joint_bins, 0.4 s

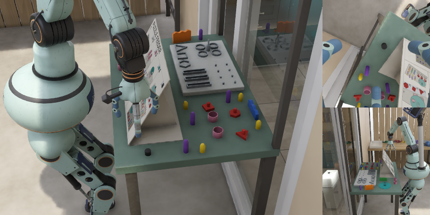R joints 58 19 109 8 49 -152, 233 -385 206, -1 0 -100, 2 100 0, 109, tips 0 -65 147, 53 31 147, -53 31 147. Torso joints 284. Base. Camera 219 -1295 978, 7 77 -63, 99 -12 -3

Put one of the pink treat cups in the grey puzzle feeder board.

95 154 104 127 123 166 138 128 136 128 118 122 128 138 122 128 128 128 128 128
